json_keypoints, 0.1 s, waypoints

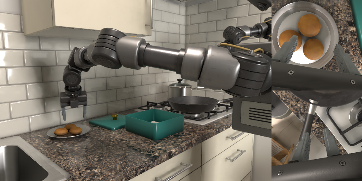R 410 -335 176, 0 0 -100, 92 -39 0, 28. L 737 422 82, 36 -17 -92, -39 -92 1, 75. Camera -179 844 324, 75 -65 -13, -66 -75 -2
{"right": {"points": [409.9, -335.0, 296.0, 387.5, -326.1, 176.0, 431.9, -344.7, 176.0]}, "left": {"points": [693.3, 442.3, 191.5, 718.4, 378.4, 82.2, 755.7, 466.0, 81.0]}}

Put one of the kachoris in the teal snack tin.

{"right": {"points": [410.5, -335.2, 295.7, 388.1, -326.1, 175.7, 432.5, -345.0, 175.7]}, "left": {"points": [709.2, 466.6, 188.0, 733.4, 401.7, 79.1, 775.8, 487.0, 79.3]}}
